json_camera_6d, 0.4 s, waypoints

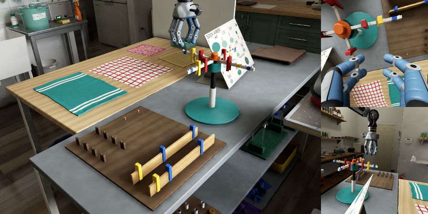R 96 -264 1109, 3 87 48, -81 30 -50, 40, tips 19 -29 147, 18 28 146, -18 26 146, -18 -26 146. Base. Camera 1499, -4 -87 -49
{"arm": {"position": [0.096, -0.264, 1.109], "rotation": [0.585, 0.377, -0.718, -0.811, 0.304, -0.500], "gripper": 0.040, "thumb": [0.019, -0.029, 0.147], "index": [0.018, 0.028, 0.146], "middle": [-0.018, 0.026, 0.146], "ring": [-0.018, -0.026, 0.146]}, "base": [0.000, 0.000, 0.000]}

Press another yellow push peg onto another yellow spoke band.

{"arm": {"position": [0.045, -0.168, 1.006], "rotation": [0.219, 0.465, -0.858, -0.975, 0.138, -0.175], "gripper": 0.041, "thumb": [0.019, -0.028, 0.147], "index": [0.018, 0.028, 0.146], "middle": [-0.018, 0.028, 0.146], "ring": [-0.018, -0.027, 0.146]}, "base": [0.000, 0.000, 0.000]}
